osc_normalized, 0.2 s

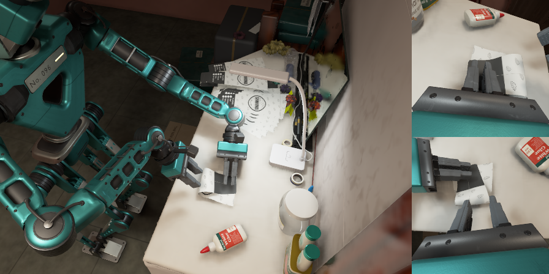R 509 -47 827, 54 10 -84, 18 -98 0, 37. L 603 0 771, 14 -85 -50, -99 -17 1, 13. Camera 668 -468 1588, -18 59 -78, 96 29 0

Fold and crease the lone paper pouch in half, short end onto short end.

[-0.065, -0.156, 0.130, 0.003, -0.014, 0.101, 0.22, -0.002, 0.028, 0.096, 0.000, 0.000, 0.000, 0.73]
